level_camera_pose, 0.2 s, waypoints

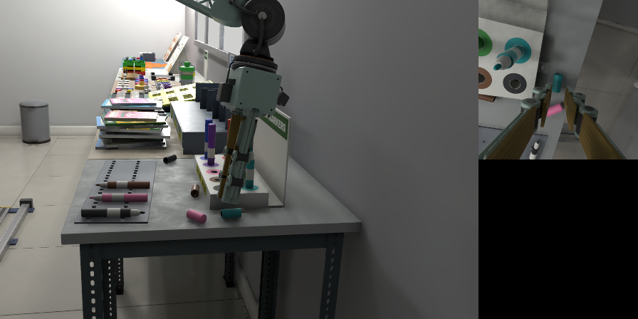R -5 327 931, -16 97 -18, 28 -13 -95, 26. Base. Camera 388, 1 27 96, 100 -4 0
R499582483484597482528487405026 B500500500

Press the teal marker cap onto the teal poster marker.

R499584483485597482530487406026
